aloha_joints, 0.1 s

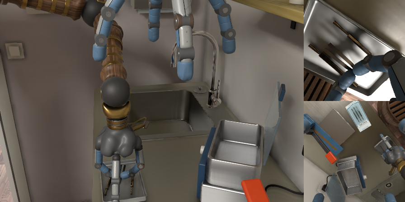R joints -46 104 74 112 71 99 21, 596 -323 510, 0 0 -100, 0 100 0, 195, tips 0 -110 179, 109 0 179, 0 109 179, -109 0 179. L joints 20 76 -115 105 -112 71 80, 529 -33 35, 0 0 -100, 98 -21 0, 1, tips 0 10 163, 124 0 173, 1 -11 163, -124 0 173. Torso joints 529. Camera 473 -830 649, 17 89 -41, 98 -19 0
[0.350, 1.325, -2.005, 1.835, -1.949, 1.232, 1.393, 0.01, 0.000, 0.010, 0.163, 0.124, 0.000, 0.173, 0.001, -0.011, 0.163, -0.124, 0.000, 0.173, -0.805, 1.824, 1.296, 1.950, 1.233, 1.721, 0.364, 1.00, 0.000, -0.110, 0.179, 0.109, 0.000, 0.179, 0.000, 0.109, 0.179, -0.109, 0.000, 0.179, 0.529]

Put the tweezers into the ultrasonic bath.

[0.354, 1.346, -1.987, 1.860, -1.926, 1.251, 1.398, 0.00, 0.000, -0.004, 0.151, 0.119, 0.000, 0.176, -0.001, 0.010, 0.145, -0.119, 0.000, 0.176, -0.805, 1.824, 1.296, 1.950, 1.233, 1.721, 0.365, 1.00, 0.000, -0.110, 0.179, 0.109, 0.000, 0.179, 0.000, 0.109, 0.179, -0.109, 0.000, 0.179, 0.529]
